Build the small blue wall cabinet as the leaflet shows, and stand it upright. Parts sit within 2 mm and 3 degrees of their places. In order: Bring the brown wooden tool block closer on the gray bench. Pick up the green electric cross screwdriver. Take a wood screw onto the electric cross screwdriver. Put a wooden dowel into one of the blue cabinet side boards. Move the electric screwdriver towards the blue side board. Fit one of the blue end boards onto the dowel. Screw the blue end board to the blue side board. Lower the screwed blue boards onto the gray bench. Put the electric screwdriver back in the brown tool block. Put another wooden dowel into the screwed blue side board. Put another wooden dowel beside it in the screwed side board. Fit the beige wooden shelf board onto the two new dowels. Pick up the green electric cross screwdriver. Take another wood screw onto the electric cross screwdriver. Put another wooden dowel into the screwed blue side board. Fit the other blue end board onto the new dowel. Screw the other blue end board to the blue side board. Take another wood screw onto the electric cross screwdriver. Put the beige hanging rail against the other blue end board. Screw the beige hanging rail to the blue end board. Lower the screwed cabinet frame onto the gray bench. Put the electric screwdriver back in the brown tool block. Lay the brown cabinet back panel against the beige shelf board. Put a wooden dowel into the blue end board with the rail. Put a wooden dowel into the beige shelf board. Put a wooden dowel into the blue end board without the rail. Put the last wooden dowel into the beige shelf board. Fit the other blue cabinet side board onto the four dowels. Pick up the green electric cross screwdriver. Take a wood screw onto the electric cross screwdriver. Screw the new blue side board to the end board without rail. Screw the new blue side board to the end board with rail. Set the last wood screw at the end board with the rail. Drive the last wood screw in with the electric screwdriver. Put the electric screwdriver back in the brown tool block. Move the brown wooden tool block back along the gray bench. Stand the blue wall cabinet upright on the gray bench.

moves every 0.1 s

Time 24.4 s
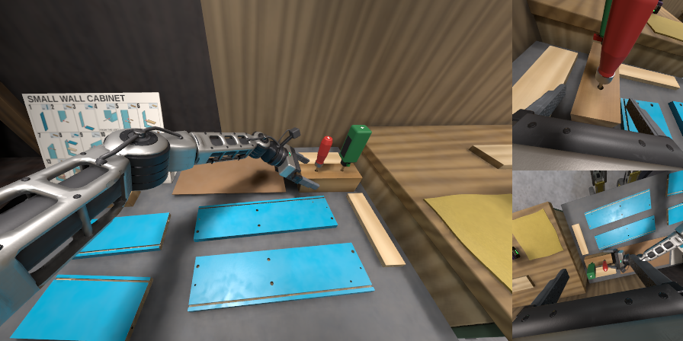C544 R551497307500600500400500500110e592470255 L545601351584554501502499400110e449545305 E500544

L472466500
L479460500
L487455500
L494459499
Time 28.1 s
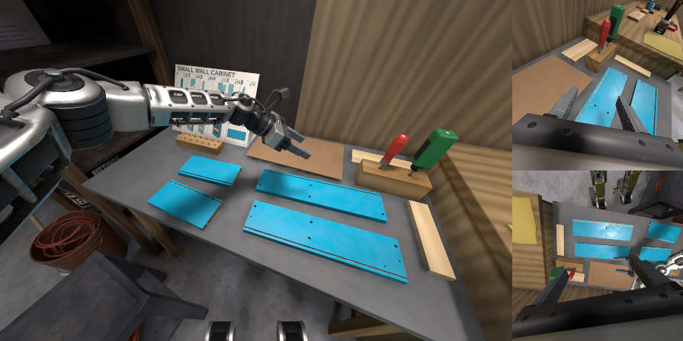C544 R551497307500600500400500500110e593470255 L536575351584554501502498400070e436526306 E500544

B500500445
B500500440
B500500435
L501500500 B500500430
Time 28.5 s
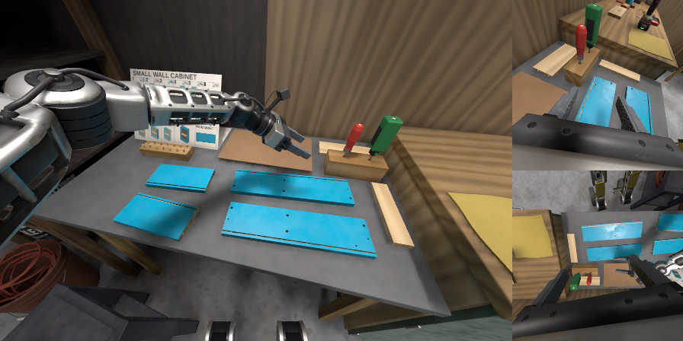C544 R551497307500600500400500500110e593470255 L536575351584554501502498400070e436526306 E500544

R501500499 B500500426
B500500422
B500500419
B500500417
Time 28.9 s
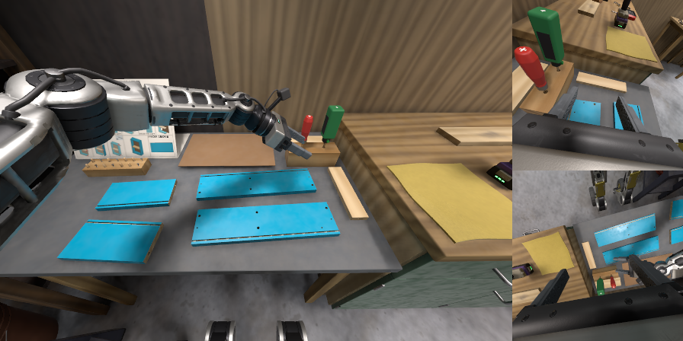C544 R552497307500600500400500500110e594471252 L536576351584554500502498400070e439526308 E500544

B500500416
B500500415
B500500415
B500500415
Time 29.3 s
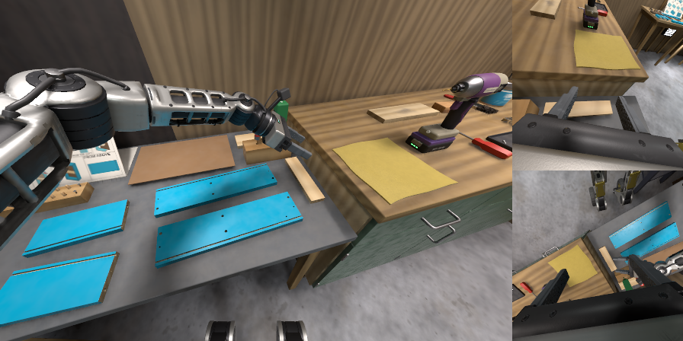C544 R552497307500600500400500500110e593471255 L536576351584554500502498400070e436526306 E500544

B500500416
B500500418
B500500420
B500500422
